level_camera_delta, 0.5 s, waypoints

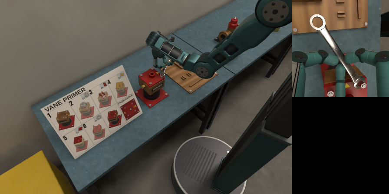R 98 793 856, 33 94 0, 7 -3 -100, 13, tips 0 -13 135, 15 9 137, -12 7 135. Base. Camera 950, -2 78 62, 100 2 0

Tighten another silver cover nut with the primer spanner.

R500500504500500500487t500501500i495497497m502499499 B500500500
